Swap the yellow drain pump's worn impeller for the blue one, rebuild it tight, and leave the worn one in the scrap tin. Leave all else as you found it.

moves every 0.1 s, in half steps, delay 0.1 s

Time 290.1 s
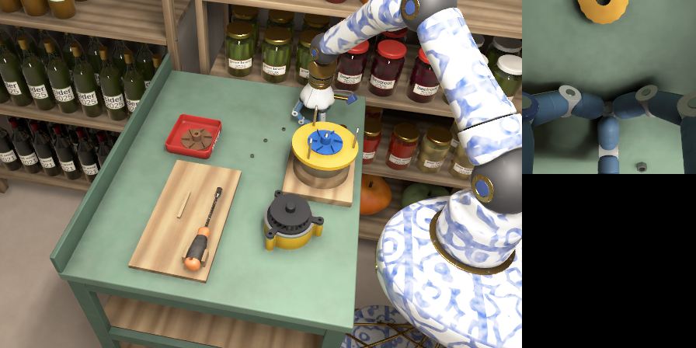C547 R545719499500600500431500428010t500486632i511506632m489506632e579601449

R500478500
R501462498
R501434493
R501410486
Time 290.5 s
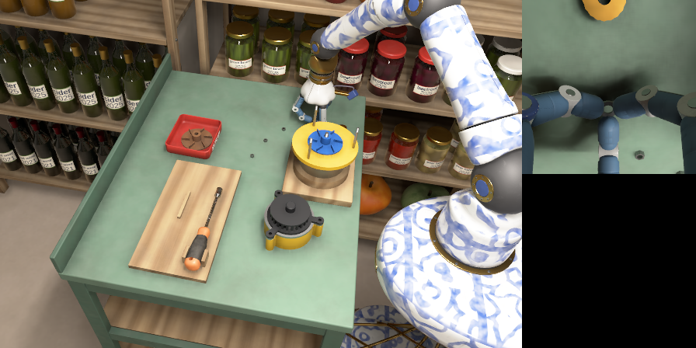C547 R545712499500600500431500428010t500486632i511506632m489506632e581596446

R500396482
R499392479
R500390477
R501392473
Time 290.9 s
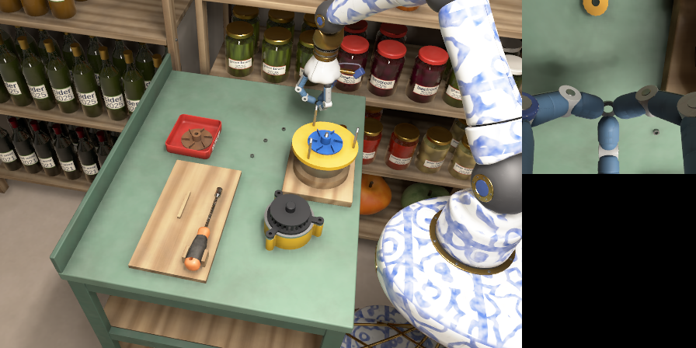C547 R545691495500600500431500428010t500486632i511506632m489506632e585583437

R499404453
R499422432498498499500
R499452409498496499500
R498480395
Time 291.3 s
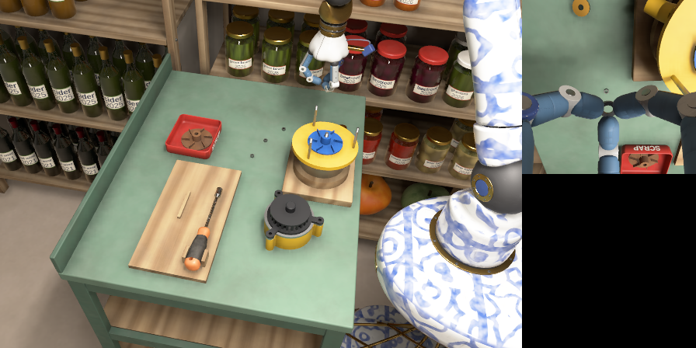C547 R545672484500600501432500427010t500486632i511506632m489506632e589571423

R498496388
R499506391497498500500
R499522406
R498538429500498500500
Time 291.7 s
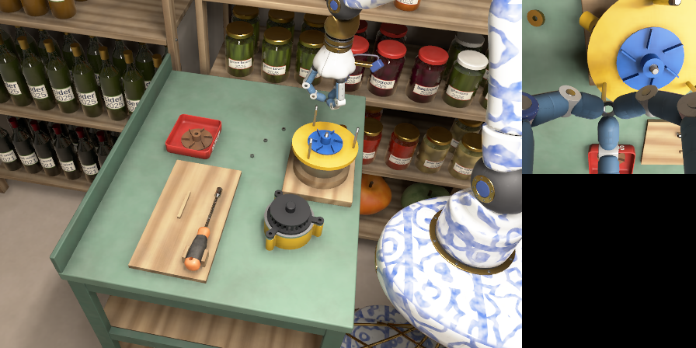C547 R545672461500600500433500426010t500486632i511506632m489506632e591564410

R499540460
R500532484
R501518496
hold
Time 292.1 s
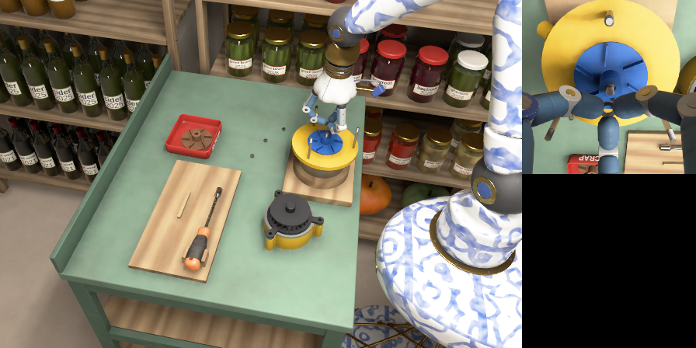C547 R545679454500600501433500426010t500486632i511506632m489506632e590564409

hold
hold
hold
R499504502
R497510500498498499500
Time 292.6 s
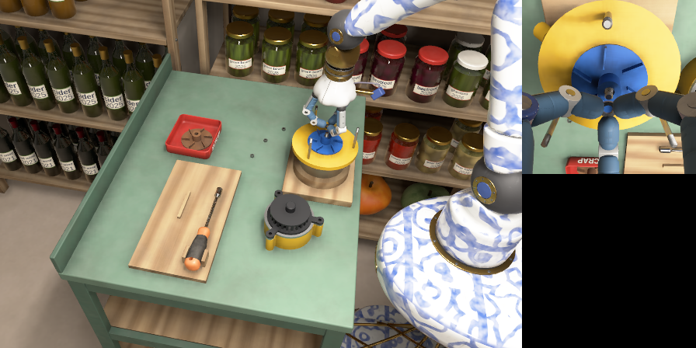C547 R545679453500600501433500426010t500486632i511506632m489506632e590564410

R498512499
R500510500
R502510501
R500510500
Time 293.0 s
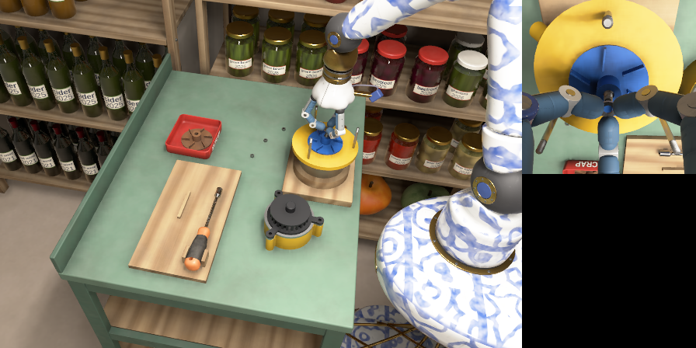C547 R545682453500600500434500425010t500486632i511506632m489506632e589565411

R500508500
R500504500
R500502500
R500502500
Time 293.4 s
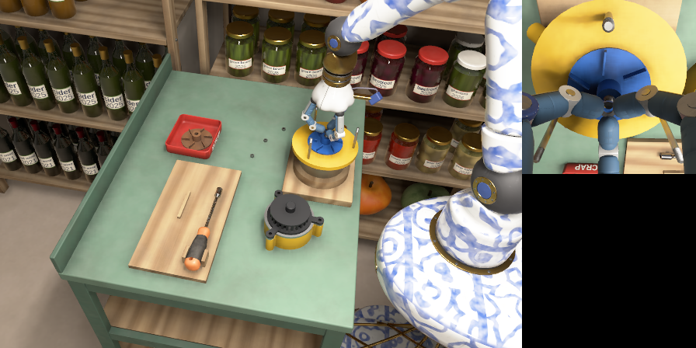C547 R545683454500600500434500425010t500486632i511506632m489506632e589566412

hold
hold
R500500500
R500502500
Rt500502499i495498497m505498497
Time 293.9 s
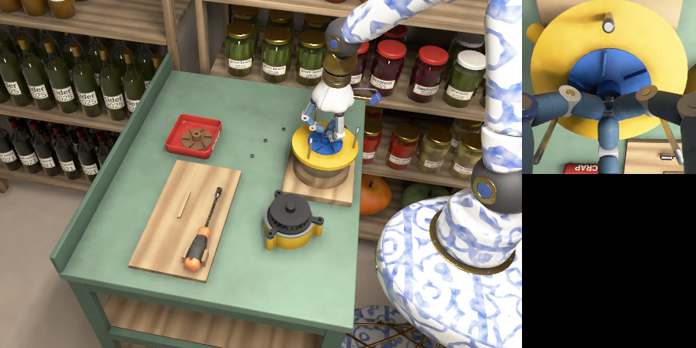C547 R545684454500600500434500425010t500486632i511506632m489506632e588566412

hold
R500502500
hold
hold
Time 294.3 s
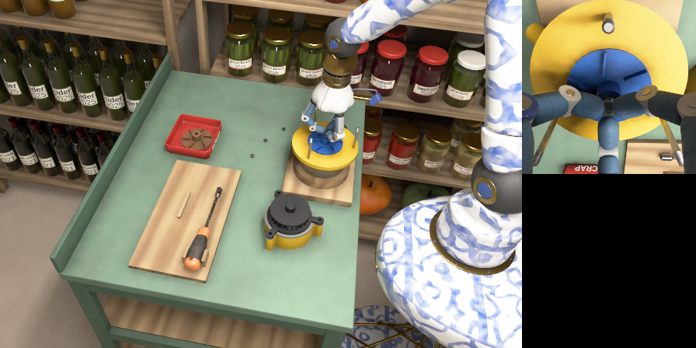C547 R545684454500600500434500425010t500486632i511506632m489506632e588566413

hold
R500502500
hold
R500504500
R500504500
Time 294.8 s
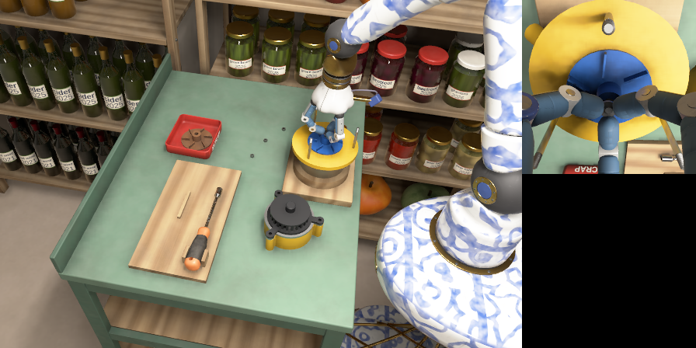C547 R545685454500600500434500425010t500486632i511506632m489506632e588566413

R500504500
R500504500
R500506500
R500506500
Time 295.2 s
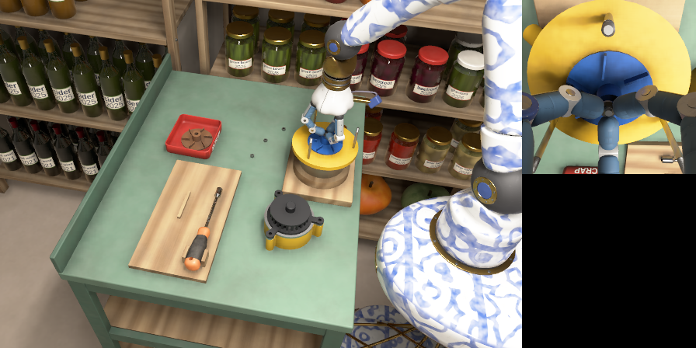C547 R545686454500600500434500425010t500486632i511506632m489506632e588566413

R500504500
R500502500
hold
hold
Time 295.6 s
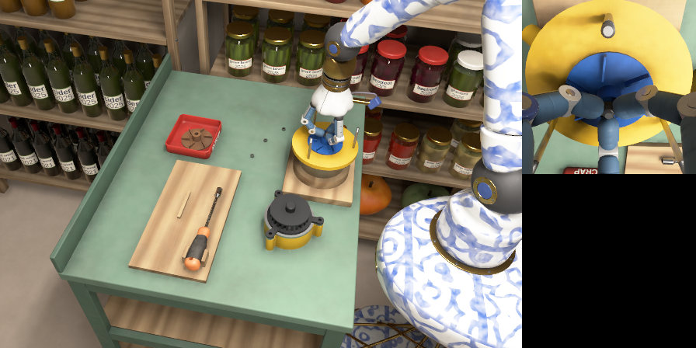C547 R545686454500600500434500425010t500486632i511506632m489506632e588567414

Ri497499498m503499498
Rt500501500i499500500m501500500
Rt500499500i501500500m499500500
Rt500498500i501501500m498501500
Rt500497500i502501500
Rt500496500i503502500m497502500
hold
Ri503502501m497502501
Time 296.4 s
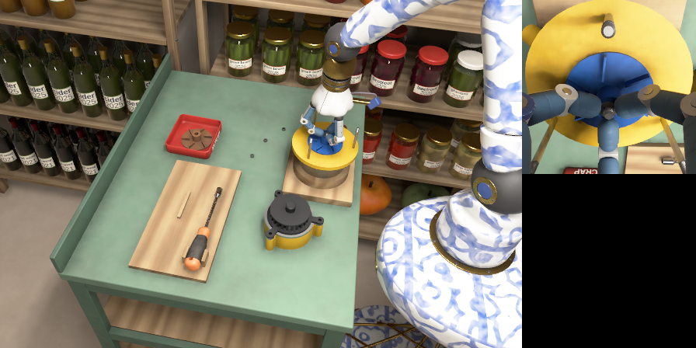C547 R545686454500600500434500425016t500483632i514508632m486507632e588567414

R500498500t500498501i501501501
R500488500t500500501m498501501
R498478499t500501500i501500500
R500470500
R500470500
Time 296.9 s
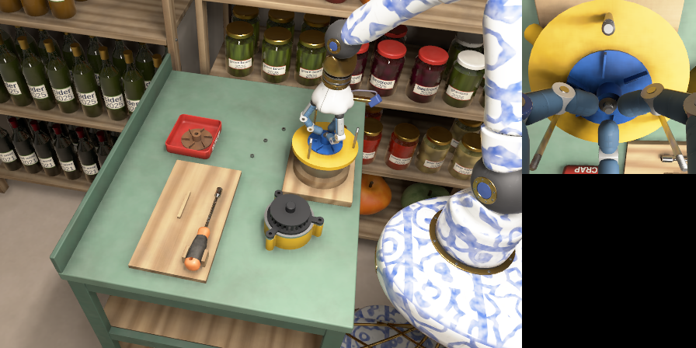C547 R545683453500600500434500425019t500482633i515508632m485508633e589565411

R500480500i500501500
hold
hold
hold
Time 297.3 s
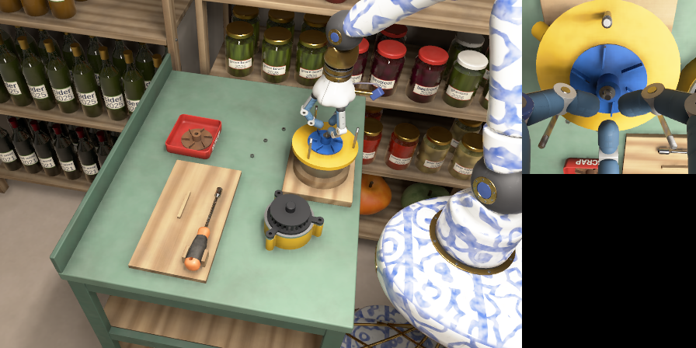C547 R545680453500600500434500425019t500483632i515509632m485508633e590565410

Rt500496504i504502504m497502504
Rt500480513i518510513m483511513
Rt500459517i538522517m462522517
Rt500446511i547527511m453528511
Rt500456502i540523502m460523501
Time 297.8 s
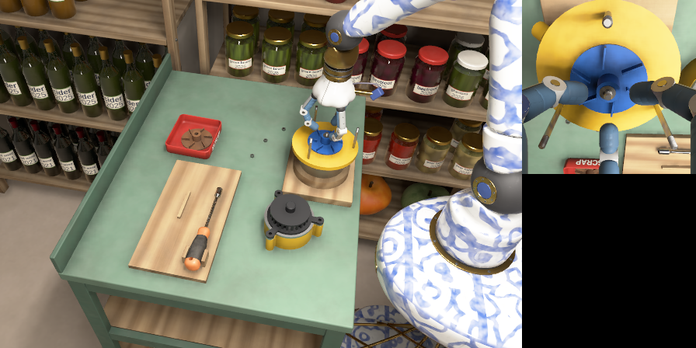C547 R545680453500600500434500425074t500455648i539523648m461523649e590565410

Rt500473497
hold
hold
R500488503t500501499m500500499
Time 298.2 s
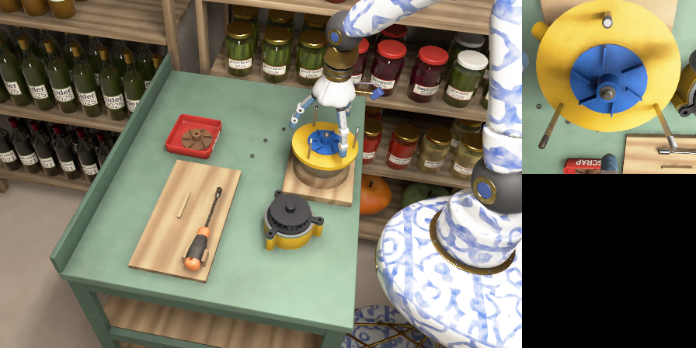C547 R545680453500600500434500425142t500419647i570540647m430540647e590565410

R503476505t500510500i495497500m506497500
R509464518500502500500t500513500i490494500m511494500
R514458530500504500500t500512500m510494500
R520468545500506500500t500507500i492495499m510494500
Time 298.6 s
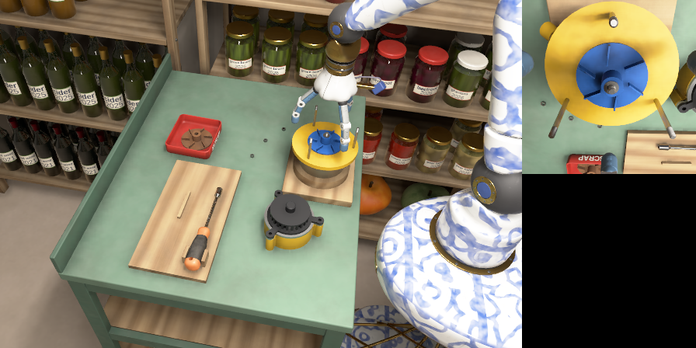C547 R546674456500600500433500426127t500429647i563536648m438536647e592563408

R527482555500506500500t500505500i492495499m510494500
R529494560500506500500t500504500i491495500m510494500
R530498561500506500500t500505500i490494500m510494500
R530500558500506500500t500506500i490494500m510494500
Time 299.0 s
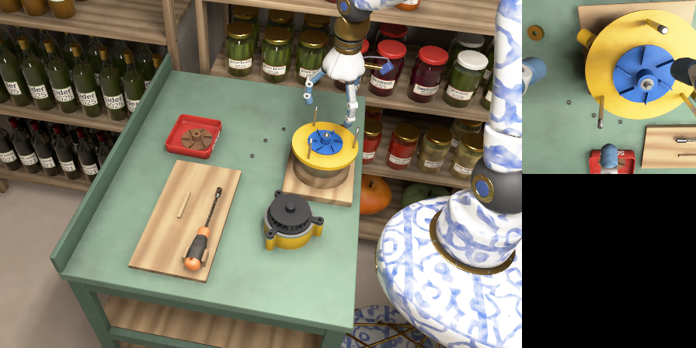C547 R552671467500600500430500429106t500436647i553531647m450529647e593565413

R530500558500506500500t500507500i490494500m510494500
R529502560500508500500t500508500i490494500m510494500
R529506560500508500500t500508500i490494500m510494500
R527516555503506500500t500509500i490494500m510494500
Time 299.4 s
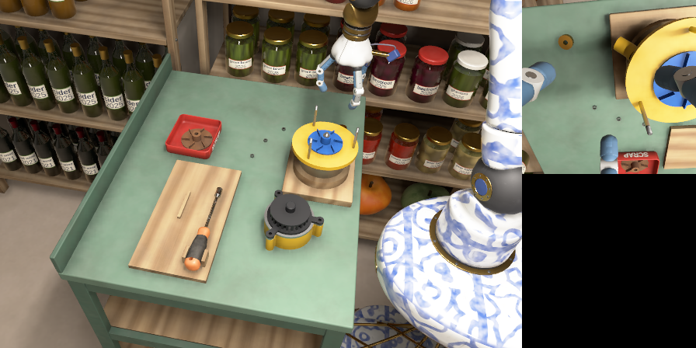C547 R558671480500600499426499432083t500445647i541524647m461523647e594569420

R525528551503504500500t500508500i489494500m511494500
R520542539500504500500t500510500i489494500m510494500
R513554529500504500500t500512500i494497500m505497500
R509562518t500512500i495497500m503498500
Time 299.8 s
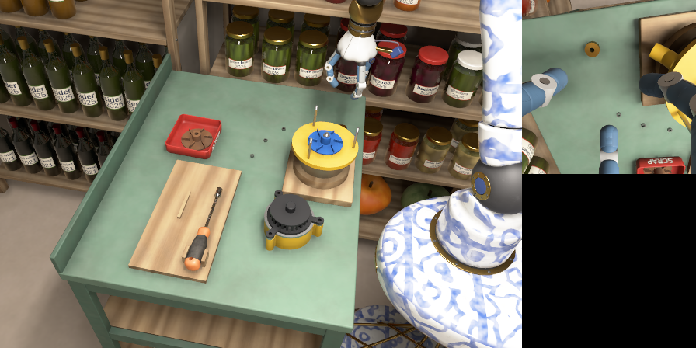C547 R563678490500600499424499435057t500456647i529517647m473516647e593574429

R506564512t500513500i497498500
R505564509t500503499i494497499m505497499
R504566511t500503500i498499500m501500500
R502566510502502501500t500503500
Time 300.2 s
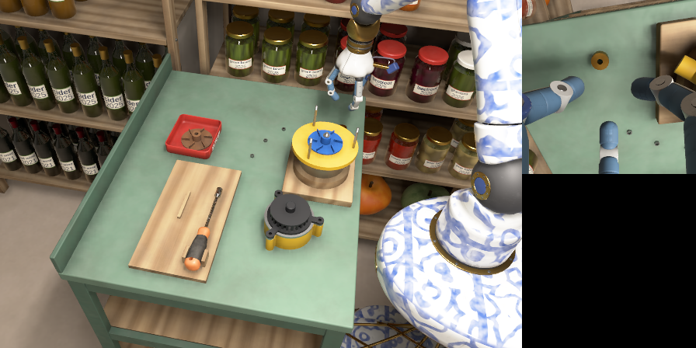C547 R564692493500600499424499435043t500467647i524514647m476514647e592580436

R504564508t500504500
R505558507
R504548508501502498500
R502534507
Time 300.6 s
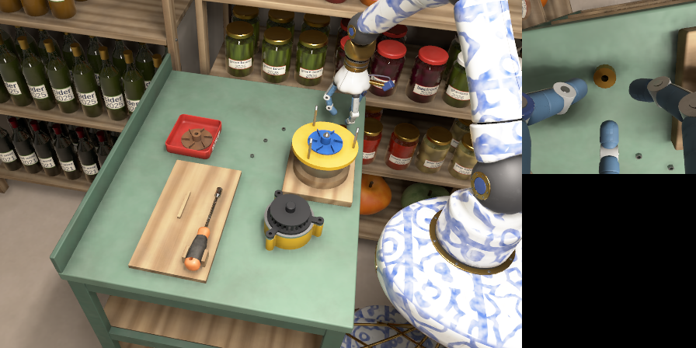C547 R565705494500600499423499436042t500471647i524514647m475515647e590587442

R502522504
R503510500
hold
hold
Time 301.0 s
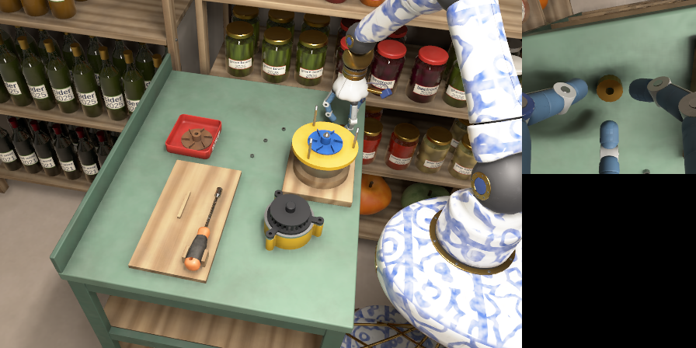C547 R565709495500600500423500436042t500471647i524514647m475515647e589588443

hold
R497506500
R497516500
R498524499
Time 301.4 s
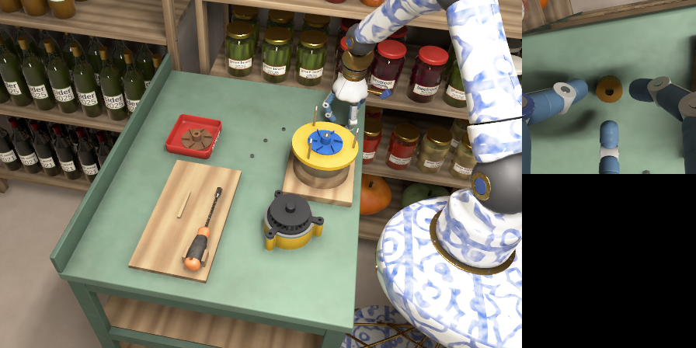C547 R565711495500600500423500436042t500471647i524514647m475515647e589589444

R498526499
R498522499
R500512500
R500506500
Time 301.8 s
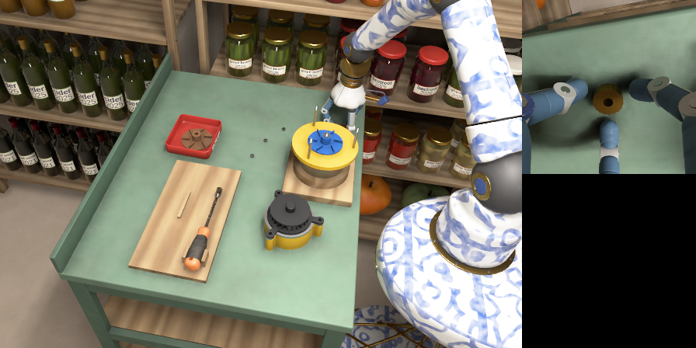C547 R565715495500600500423500436042t500471647i524514647m475515647e588592446

hold
R500500500
Ri501501500
Rt500503500i497499500m503498500
Rt500505500i496497500m504497500
Rt500505500m504497500
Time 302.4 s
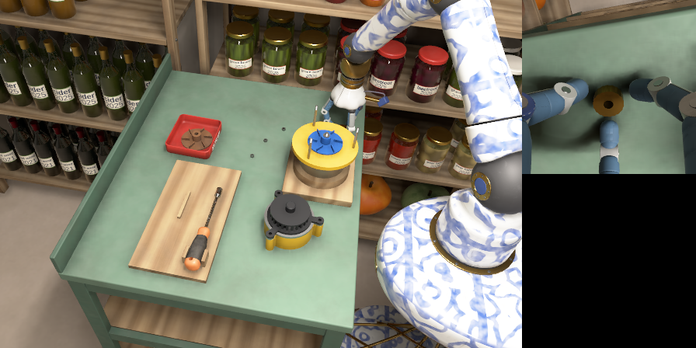C547 R565715495500600500423500436037t500473647i523513647m477513647e588592446

Rt500505500i496497500m505497500
Rt500505500i495498500m505497500
Rt500505500i495498500m505497500
Rt500505500i495498500m505497500
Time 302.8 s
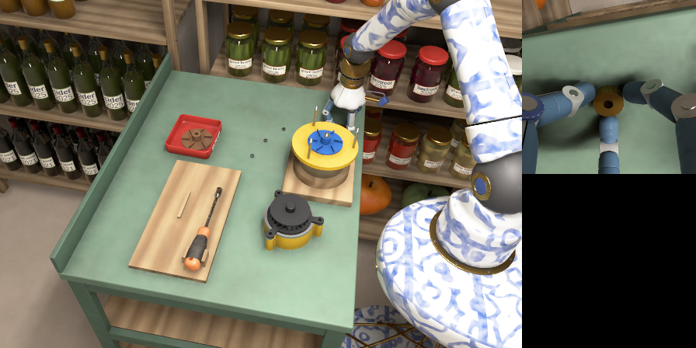C547 R565715495500600500423500436025t500479647i518511647m482510647e588592446

Rt500506500i495497500m505497500
Rt500503499i497498499m503498499
Rt500507496i491494495m510495495
Rt500511494i485491491m516491491
Rt500513493i483490490m517490490
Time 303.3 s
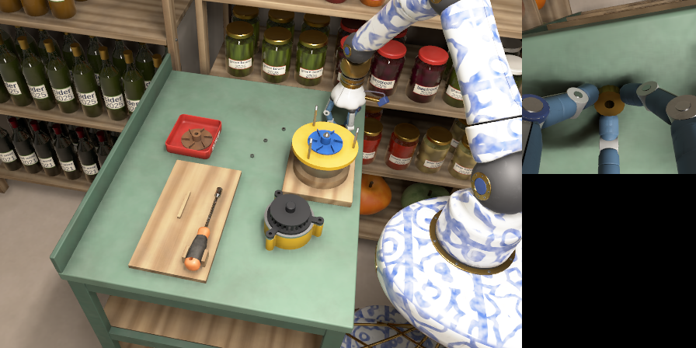C547 R565715495500600500423500436021t500482646i516509647m484509647e588592446

hold
Rm516492491
hold
hold
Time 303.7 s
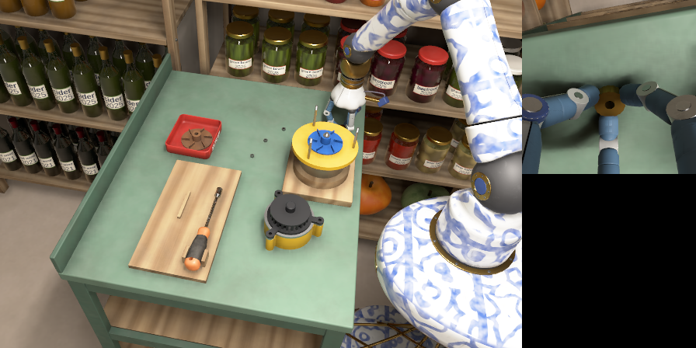C547 R565715495500600500423500436020t500482646i516509646m485509646e588592446

R500498500
R500494500
R500492500
R500490500
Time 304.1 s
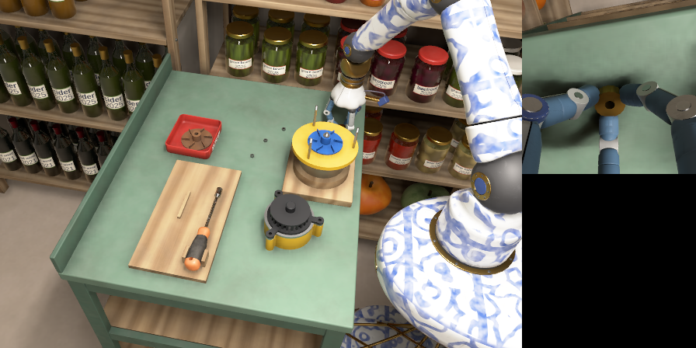C547 R565714495500600500423500436020t500482646i516509646m485509646e588591446

R500480500
R500462497502498501500
R498434493502496501500
R496410489500496500500
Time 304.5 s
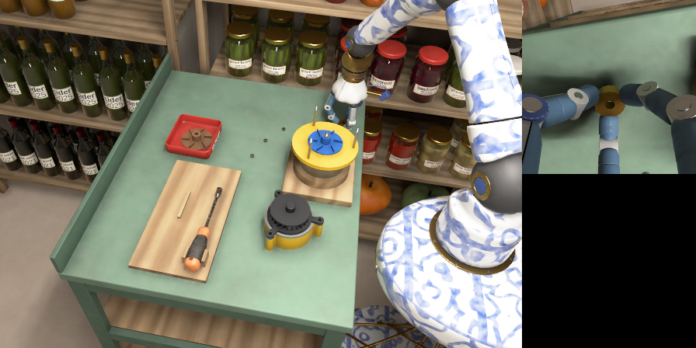C547 R565706494500600501424500435020t500482646i516509646m485509646e590586442

R493398484498494499500
R490394481498492499500
R489392478500490500500
R489396473499488502500
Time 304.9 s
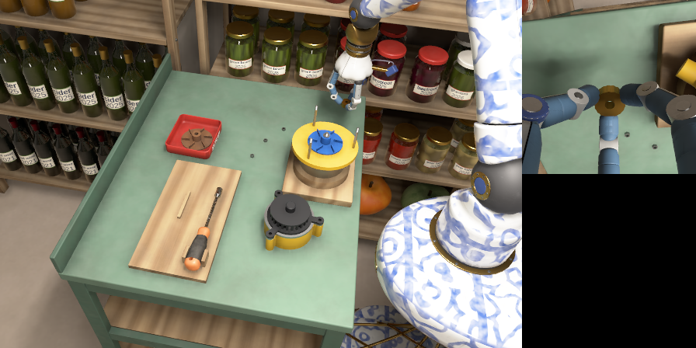C547 R563684491500600501427501431020t500482646i516509646m485509646e593575430

R478416454497480500500
R468438435498472499500
R460466419498466499500
R458488412498462499500
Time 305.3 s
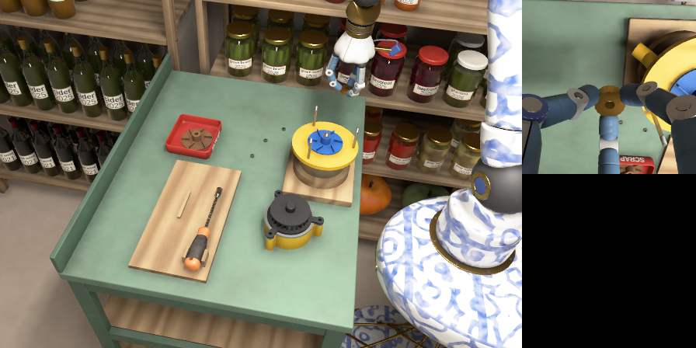C547 R557671478500600501441500419020t500482646i516509646m485509646e594567418

R457500411500460500500
R455502412500462500500
R462506420497466500500
R469512434497472500500
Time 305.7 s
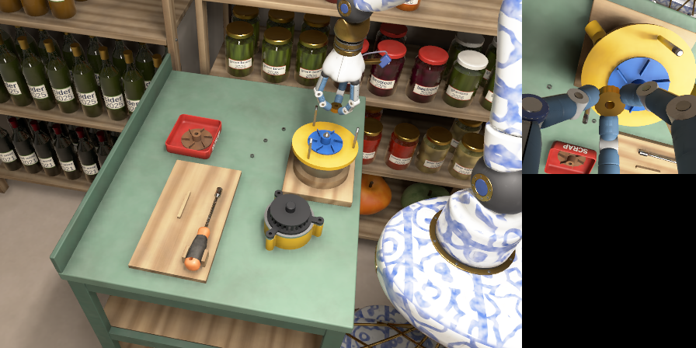C547 R548671460500600501466501406020t500482646i516509646m485509646e594563409

R478518457499482502500
R489520478500490500500
R496514492
hold
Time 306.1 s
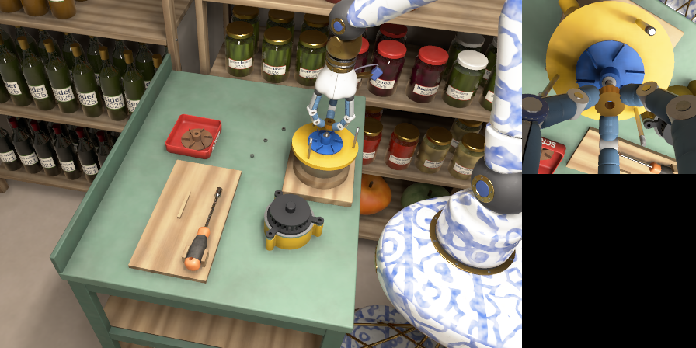C547 R545675453500600500475500403020t500482646i516509646m485509646e592563408

hold
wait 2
R499504502t500511495m516493491
R499508502
R499510502
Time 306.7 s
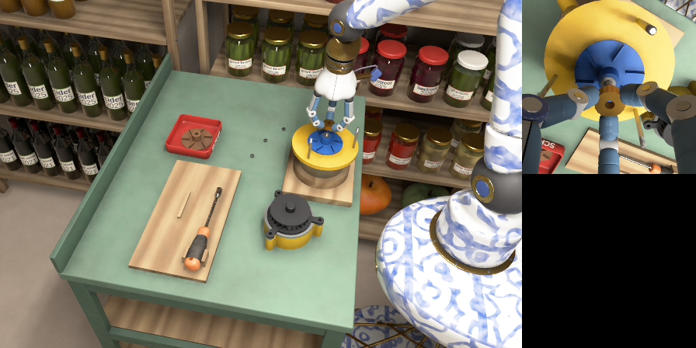C547 R545675453500600500474500403020t500482646i516509646m485509646e592564409

R500512500
R500512500
R500512500
R500510500
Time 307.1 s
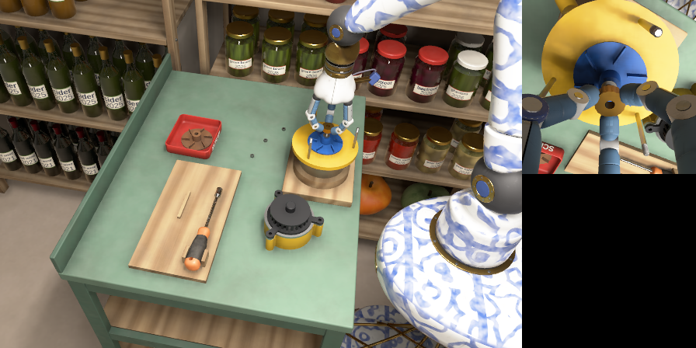C547 R545678454500600500474500403020t500482646i516509647m485509646e591564410

R500508500
R500506500
R500506500
R500504500
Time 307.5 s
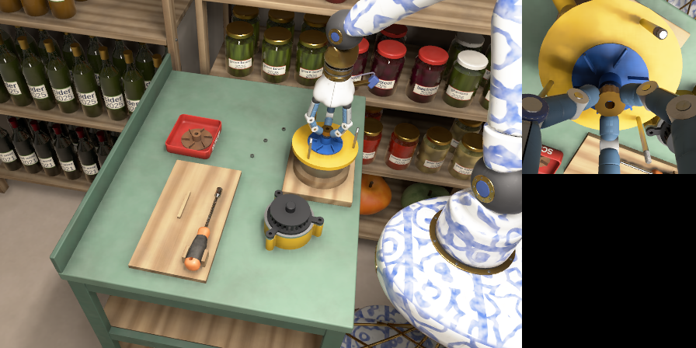C547 R545680454500600500474500403020t500482646i516509646m485509646e591565411

R500504500
R500506500i482491490
R500506500
R500504500
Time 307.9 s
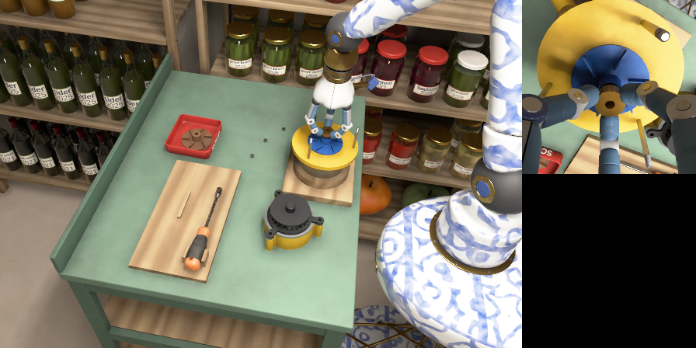C547 R545681454500600500474500403020t500482646i517509646m485509646e590565412

R500500500
hold
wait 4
R497500500499550502500
R497502500499598502500t501512495i481491489m516492491
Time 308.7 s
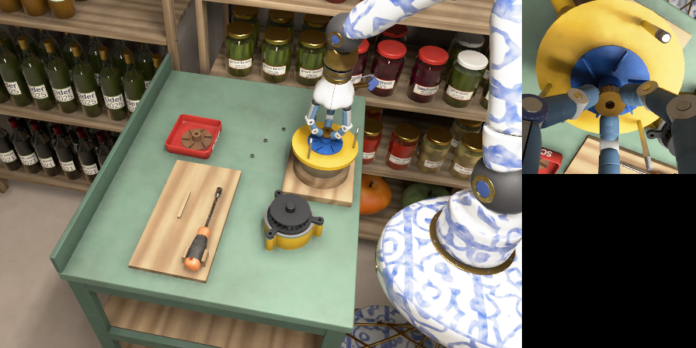C547 R545681454500600500471500404020t500482646i516509646m485509646e590565412

R498502499499620502500
R498500499500622500500
R498500499500622500500
R498500499499622502500
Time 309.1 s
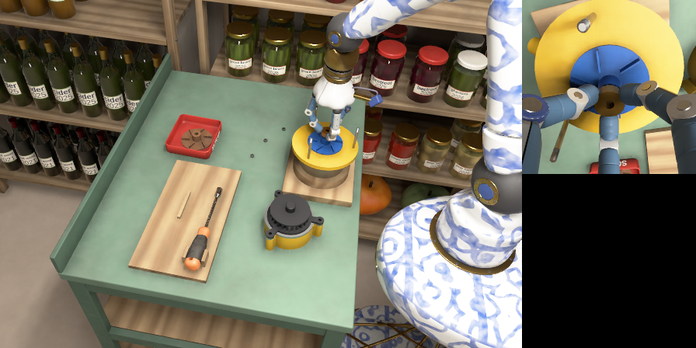C547 R545681454500600500408500460020t500482646i516509646m485508646e587565409

R498500499499620502500
R498500499499622502500
R498500499499622502500
R498500499499620502500
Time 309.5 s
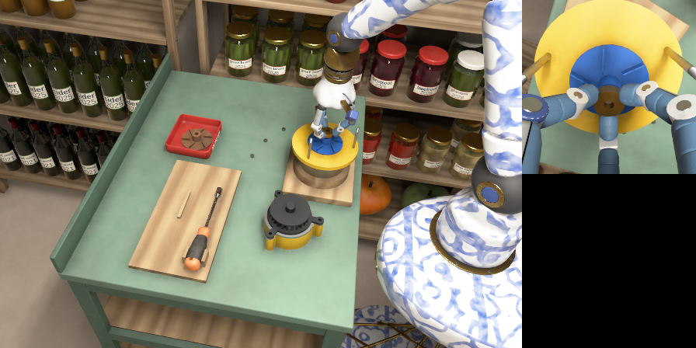C547 R545681454500600500411500546020t500482646i516509646m485508646e584565406

R498500499499620502500
R497500497500622500500
R497500497500622500500
R497500497499622502500
